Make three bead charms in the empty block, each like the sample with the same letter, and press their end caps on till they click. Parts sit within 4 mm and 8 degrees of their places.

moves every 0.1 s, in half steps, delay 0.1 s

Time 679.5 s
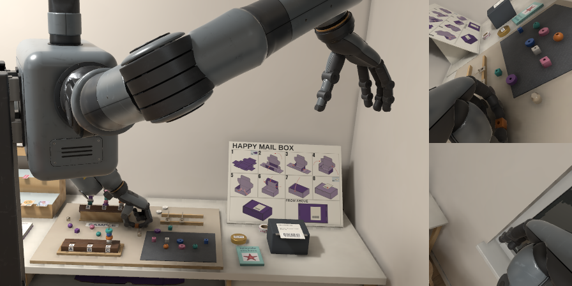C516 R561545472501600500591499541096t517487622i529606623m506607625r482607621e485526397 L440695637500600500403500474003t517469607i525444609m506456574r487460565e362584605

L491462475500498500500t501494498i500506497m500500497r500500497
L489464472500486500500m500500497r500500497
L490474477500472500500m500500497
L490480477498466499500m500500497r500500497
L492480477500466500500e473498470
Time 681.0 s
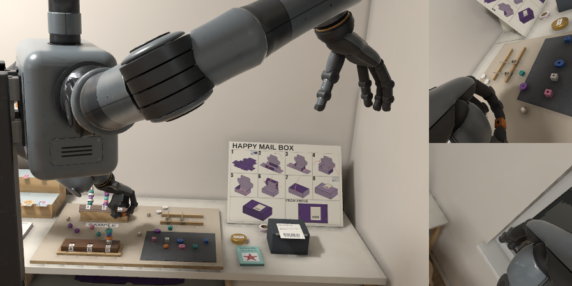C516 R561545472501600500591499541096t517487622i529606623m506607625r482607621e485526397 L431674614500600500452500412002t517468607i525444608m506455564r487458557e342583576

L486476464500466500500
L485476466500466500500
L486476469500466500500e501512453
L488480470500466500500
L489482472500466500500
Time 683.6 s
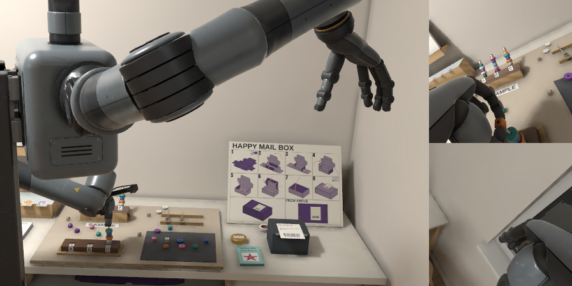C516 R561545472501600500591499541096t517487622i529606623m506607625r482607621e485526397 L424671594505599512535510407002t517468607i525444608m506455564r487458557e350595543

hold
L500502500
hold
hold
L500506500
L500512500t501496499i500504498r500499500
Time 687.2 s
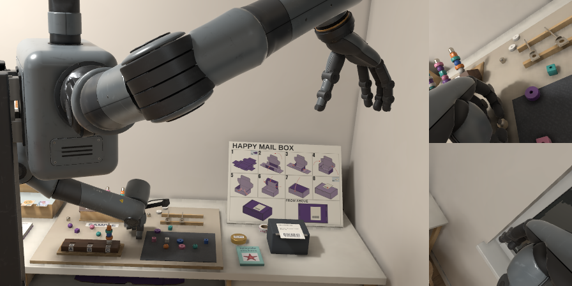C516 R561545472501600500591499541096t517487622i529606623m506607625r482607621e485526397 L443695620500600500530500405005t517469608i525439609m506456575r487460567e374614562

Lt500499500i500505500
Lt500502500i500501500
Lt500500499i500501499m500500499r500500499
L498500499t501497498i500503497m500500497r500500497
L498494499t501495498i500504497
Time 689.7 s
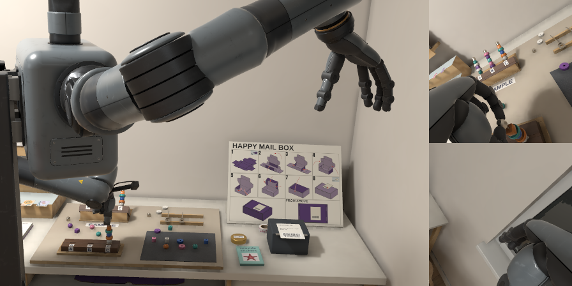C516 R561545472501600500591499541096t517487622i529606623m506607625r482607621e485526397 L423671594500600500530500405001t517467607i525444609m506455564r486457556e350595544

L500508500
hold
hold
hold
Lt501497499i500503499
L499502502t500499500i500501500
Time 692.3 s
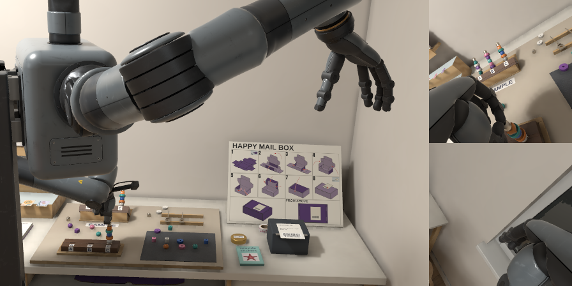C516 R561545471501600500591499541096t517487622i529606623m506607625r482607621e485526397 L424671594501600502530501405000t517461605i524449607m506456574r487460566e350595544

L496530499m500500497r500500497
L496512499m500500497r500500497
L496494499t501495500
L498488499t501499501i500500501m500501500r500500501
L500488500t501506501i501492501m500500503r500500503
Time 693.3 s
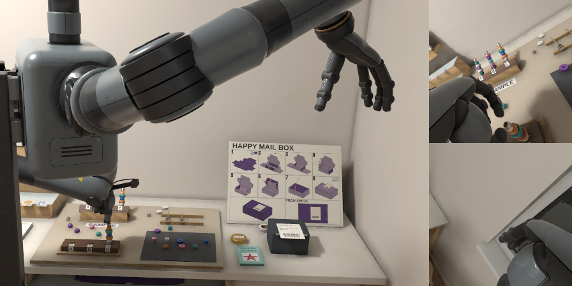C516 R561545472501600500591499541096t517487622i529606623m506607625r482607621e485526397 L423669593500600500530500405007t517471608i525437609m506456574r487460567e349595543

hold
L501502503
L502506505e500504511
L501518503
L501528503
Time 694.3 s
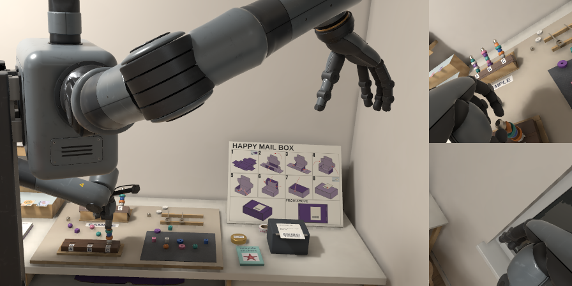C516 R561545472501600500591499541096t517487622i529606623m506607625r482607621e485526397 L424673594500600500530500405008t517471608i525437609m506456575r487460567e351596544

hold
Li500505500
Lt500502499i500501499
Lt501499498i500503498m500500499r500500499
Lt501496497i500504497m500500497r500500497
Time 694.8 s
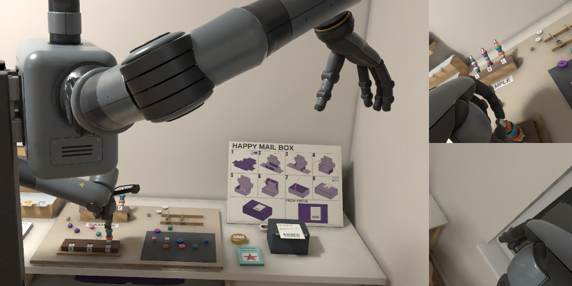C516 R561545472501600500591499541096t517487622i529606623m506607625r482607621e485526397 L424673594500600500530500405002t517468608i525441609m506456575r487460567e351596544

hold
L500498500t501494498i500505498m500500497r500500497
L500494500m500500497r500500497
L500490500m500500497r500500497
Lm500500497r500500497
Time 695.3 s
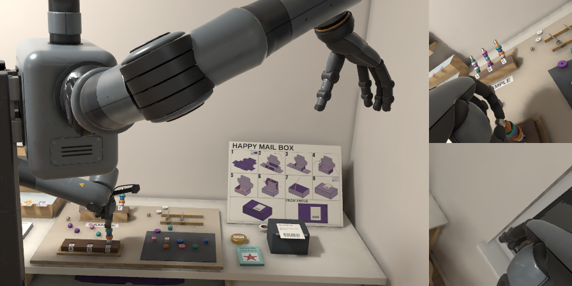C516 R561545472501600500591499541096t517487622i529606623m506607625r482607621e485526397 L424673594500600500530500405000t517466607i525442608m506456570r487459562e350596544

Lm500500497r500500497
Lm500500497
L500498500m500500497r500499498
L500500500
L500504500i500506498m500499498r500499498
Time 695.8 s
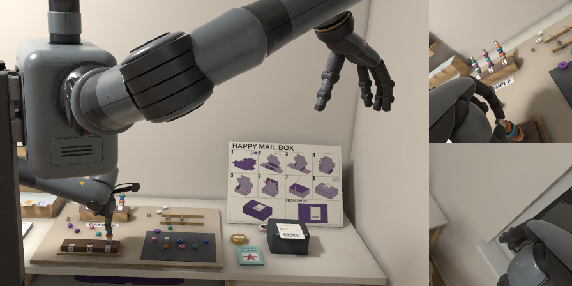C516 R561545472501600500591499541096t517487622i529606623m506607625r482607621e485526397 L424672594500600500530500405000t517466607i525442608m506456565r487459558e350596544

L500510500t501496499i500504499
L500508500t500499499i500501499m500500501r500500501
L500504500t500501500i500499500
L500502500i500498500
Lt500502500i500498500
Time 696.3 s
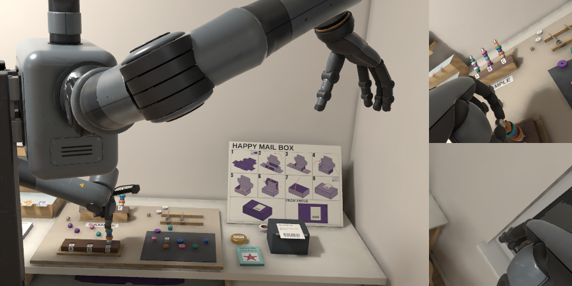C516 R561545472501600500591499541096t517487622i529606623m506607625r482607621e485526397 L424674594500600500530500405003t517468607i525441609m506456565r487458558e351596544

Lt500503500i500497500
Lt500503500i500497500
Li500497500m500501502r500501502
Li500497500m500501505r500501505
Lt500501500m500500506r500501505
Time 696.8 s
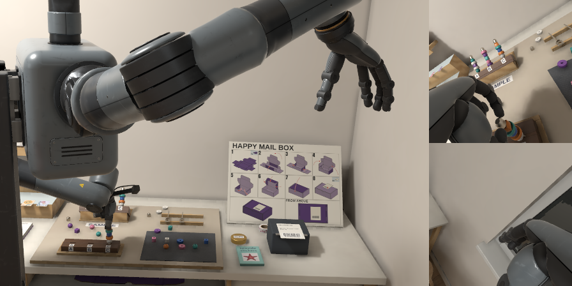C516 R561545472501600500591499541096t517487622i529606623m506607625r482607621e485526397 L424674594500600500530500405007t517471607i525437609m506457568r487459561e351596544

Lm500500506r500500505
L497500501498492499500m500499504
L497502501498484499500m500500503r500500502
L500510500500486500500
L502518501500492500500m500500501r500500501
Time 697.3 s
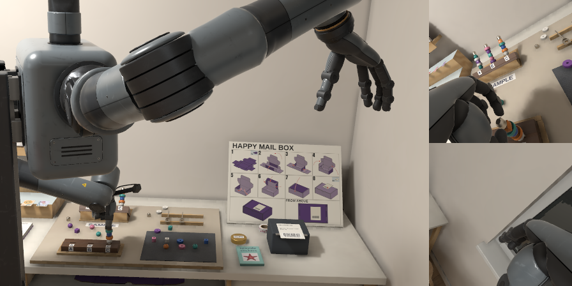C516 R561545472501600500591499541096t517487622i529606623m506607625r482607621e485526397 L423675594500600500538500407009t517471607i526436609m506457574r487460566e353598542

L500514500500496500500
hold
L500500500
Lt500498500i500502500
Lt500495500i499505500
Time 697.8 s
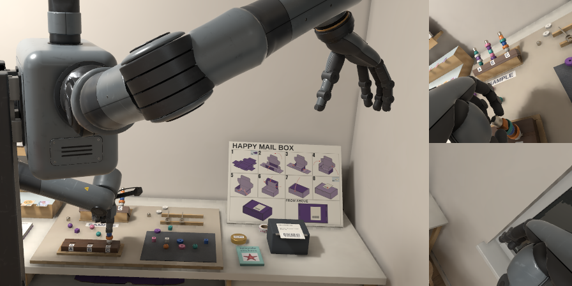C516 R561545472501600500591499541096t517487622i529606623m506607625r482607621e485526397 L424676594500600500539500408008t517471607i526436609m506456575r487459566e354599542

hold
Li499505500
Lt500504500i499505500
Li500502500
Lt501500499i500501499m500500499
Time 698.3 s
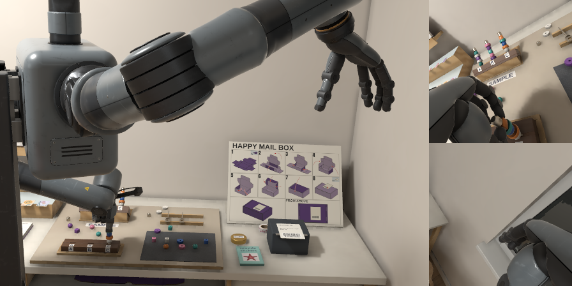C516 R561545472501600500591499541096t517487622i529606623m506607625r482607621e485526397 L424676594500600500539500408004t517470607i525443609m506456575r487459566e354599542

Lt501495499i500502498m500500497r500500497
hold
L500500500500510500500i500503499m500500497r500500497
L499500502500520500500t500497499m500500497r500500497e480486524
L499500502500516500500m500500497r500500497
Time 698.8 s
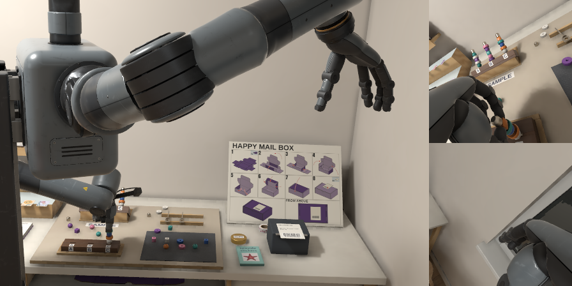C516 R561545472501600500591499541096t517487622i529606623m506607625r482607621e485526397 L424676594500600500532500405002t517468607i525443608m506456571r487459563e352597544

Lr500500498
L500500500t500499500i500501500m500500501r500500501
Lt500501500i500499500m500500502r500500502
Lt500502500i500498500
Lt500503500i500498500
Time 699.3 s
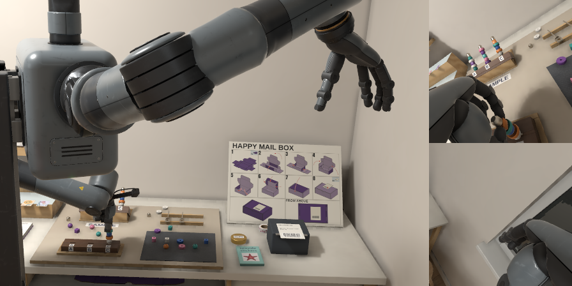C516 R561545472501600500591499541096t517487622i529606623m506607625r482607621e485526397 L424676594500600500530500405003t517469607i525442609m506456571r487459563e351597545

Li500497500
Lt500503500i500495500m500500501r500500501
Lt500501500m500500502r500500502
L500498500m500500503r500500503
L501488498
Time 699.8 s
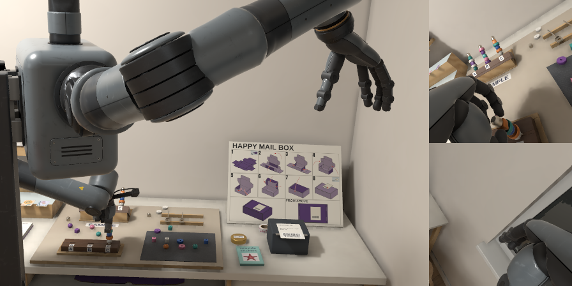C516 R561545472501600500591499541096t517487622i529606623m506607625r482607621e485526397 L424676594500600500530500405009t517472607i525437609m506456573r487459565e351597545

L501480498i500499500m500500502r500500502
hold
L500496500
hold
hold
L505474504t501498500i500502500
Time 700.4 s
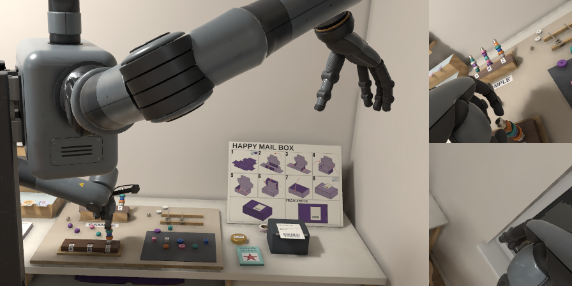C516 R561545472501600500591499541096t517487622i529606623m506607625r482607621e485526397 L424674594500600500530500405009t517472607i526436609m506456575r487459567e350596545

L510452513500502500500i500502499
L523458528500512500500i500502500
L537476542498522499500i500501500
L548492553498530499500t500498499i500503499m500500497r500500497e508518561
L553502562499534497500t500501500i500501500m500500501r500501500e510516573
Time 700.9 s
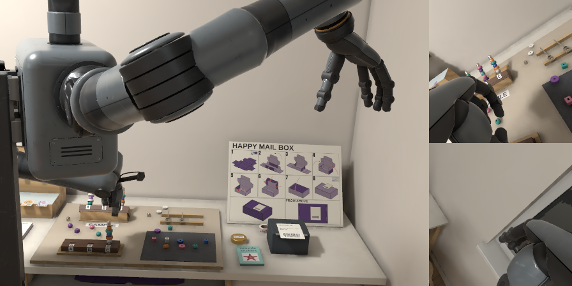C516 R561545472501600500591499541096t517487622i529606623m506607625r482607621e485526397 L431666603500600499516499401005t518469607i525438608m506456574r487459566e351598552

L557506568497536497500t500500501i500499501m500500501r500500501e516516575
L559506568497536497500e520516575
L561508569499536497500e524512576
L563508570499536497500e528506577
L561508569497536497500e530502576
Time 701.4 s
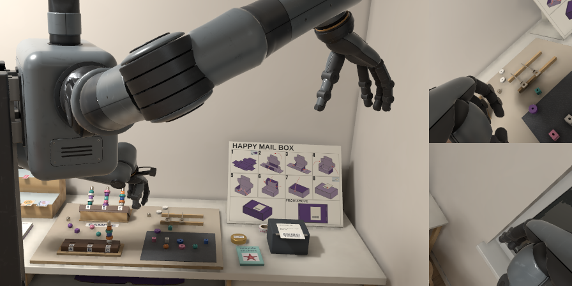C516 R561545472501600500591499541096t517487622i529606623m506607625r482607621e485526397 L448668622502600496482496402006t518469608i525438609m506456575r487460567e358602573

L561508569497536497500e532498577
L560508571499536497500e536494577
L560510571499536497500e541488576
L559512568497536497500
L559512564497536497500
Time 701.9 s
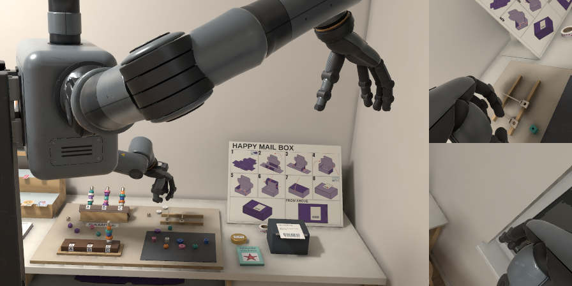C516 R561545472501600500591499541096t517487622i529606623m506607625r482607621e485526397 L464671641502600492449494414006t518469608i525438609m506456575r487459567e369600595

L551518557497536497500
L543528549497536497500
L535542542499536497500
L528554533499534497500
L516554519499526497500
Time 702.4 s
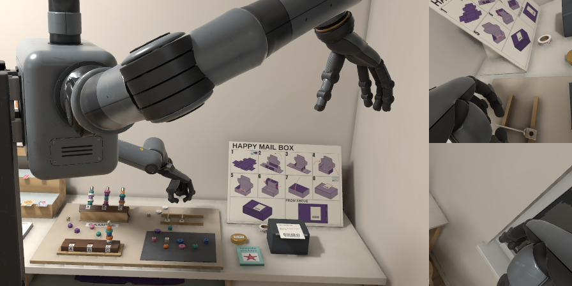C516 R561545472501600500591499541096t517487622i529606623m506607625r482607621e485526397 L476680654500599489423493436006t518469608i525438609m506456575r487459567e382596609

L505544509499518497500
L500526500498510499500
hold
hold
hold
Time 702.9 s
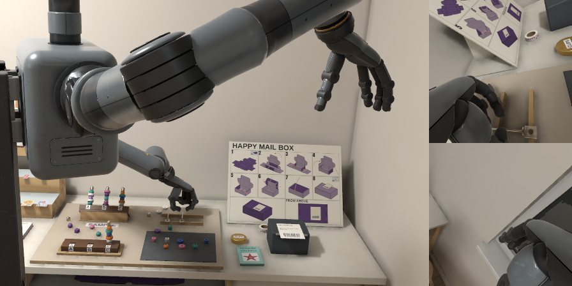C516 R561545472501600500591499541096t517487622i529606623m506607625r482607621e485526397 L477686655500599488418493443006t518469608i525438609m506456575r487459567e386595611

L498516499
L496530499500498500500t500497500i500503500
L498532499t500495500i500506500
L498524499
L501514498t500497500i500506500
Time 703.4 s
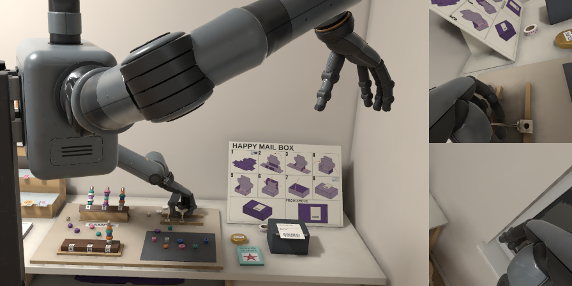C516 R561545472501600500591499541096t517487622i529606623m506607625r482607621e485526397 L476693655500599488419493442000t518465608i525442609m506456575r487459567e389598609

L500504500t500498500i500506500
Lt500497500i500506500
Lt500497500
Lt500496499i500502499
Lt500499499i500502498
Lt501498498i500504497m500500498r500500498
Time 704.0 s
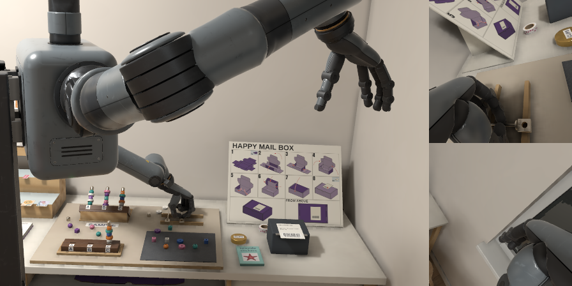C516 R561545472501600500591499541096t517487622i529606623m506607625r482607621e485526397 L476693654500599488419493442000t517462608i524449609m506456575r487459567e389598609

L498496499m500500497r500500497
L497474497t501497498
L495450490502500501500t500497499m500500497r500500497
L491436473506498500500m500500497r500500497
L483432457510494502500m500500497
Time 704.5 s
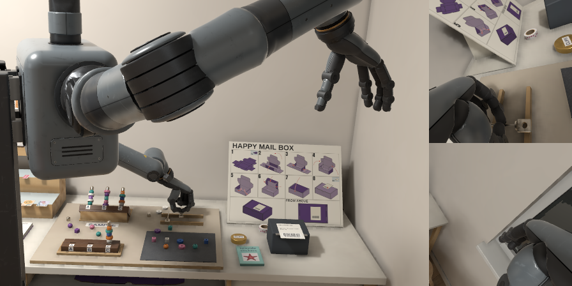C516 R561545472501600500591499541096t517487622i529606623m506607625r482607621e485526397 L475684652500600490419494442000t517461607i524450608m506456571r487459563e382596609

L480442443520490504500i500503498m500500497r500499498
L477454433528486507500
L473466427530482505500e456534425
L471470420530482505500
L471472415532484506500
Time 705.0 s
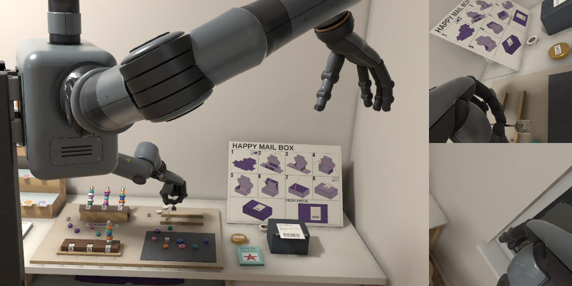C516 R561545472501600500591499541096t517487622i529606623m506607625r482607621e485526397 L468671635495599514427506431000t517461607i524450609m506456568r487458561e368602592

L471474415532484506500
L468476417529482507500
L465474420529482507500e486512438
L458474426532484506500e482504448
L450478435532488506500e476496456
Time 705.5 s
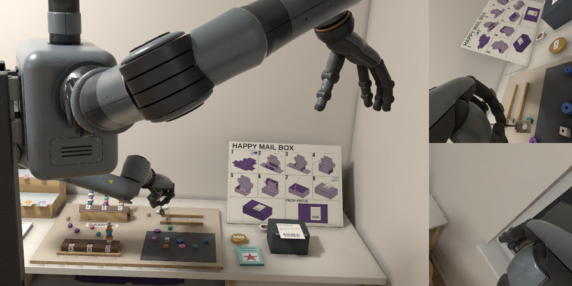C516 R561545472501600500591499541096t517487622i529606623m506607625r482607621e485526397 L458663614485590541438523425000t517461607i524450609m506456568r487458561e363606573

L443478443529498507500e463478473
L435476451529510507500
L425478460531516508500
L421478467531518508500
L419478470531518508500
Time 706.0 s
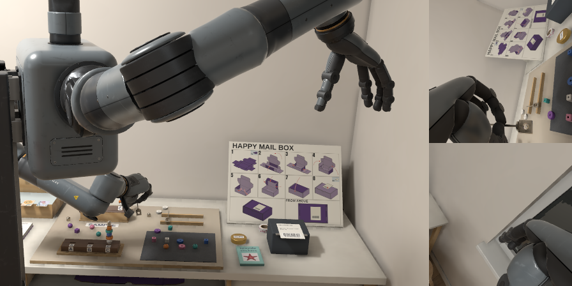C516 R561545472501600500591499541096t517487622i529606623m506607625r482607621e485526397 L440655603485574566430540440000t517461607i524450609m506456568r487458561e349594570

L417478472532516506500
L416482473531516508500e464440520
L417486476531516508500
L427496478529516507500
L436510481532516506500
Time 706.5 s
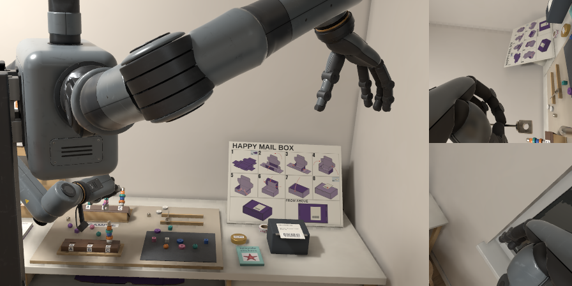C516 R561545472501600500591499541096t517487622i529606623m506607625r482607621e485526397 L419649597494551586420549465000t517461607i524450609m506456568r487458561e340579575

L448530486534510507500
L459548490535504505500
L473568492533502502500
L487582495532500502500
L496574499525498501500
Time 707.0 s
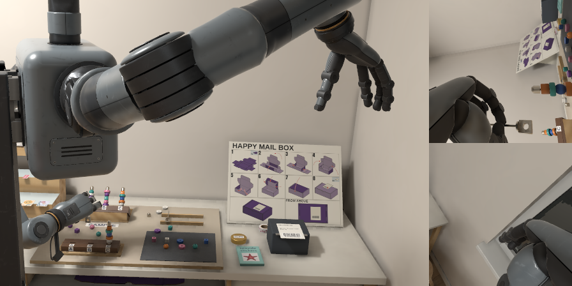C516 R561545472501600500591499541096t517487622i529606623m506607625r482607621e485526397 L409663594498521598417554487000t517461607i524450609m506456568r487458561e347592569

L500556500519498501500
L499532502
L499512502502500501500
hold
hold
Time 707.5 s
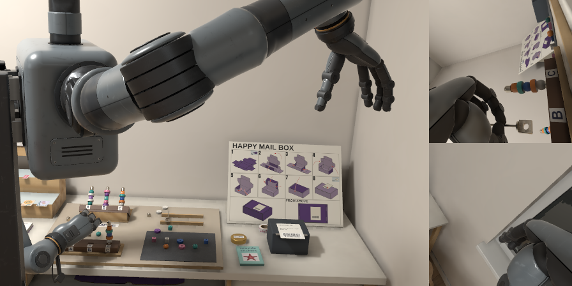C516 R561545472501600500591499541096t517487622i529606623m506607625r482607621e485526397 L409670594498511599417555492000t517461607i524450609m506456568r487458561e353600566

L506512500501498503500
L513526501504500501500
L511526500
L504518500
L502516501
